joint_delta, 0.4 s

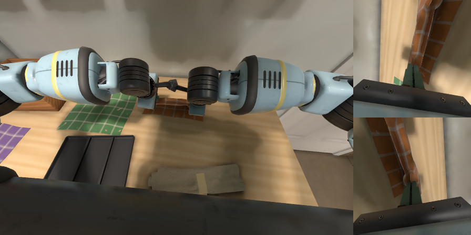R joints 119 20 -93 109 54 -88 3, 542 -40 58, 52 -3 -85, 85 -4 52, 2. L joints 118 36 -93 116 55 -80 -10, 553 121 60, 51 -4 -86, -86 4 -51, 2. Torso joints 342. Base. Head 5 55. Camera 207 6 431, 57 5 -82, 9 -100 0

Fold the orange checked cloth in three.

R496498473536452491548498 L486511484541442496536498 B500500500
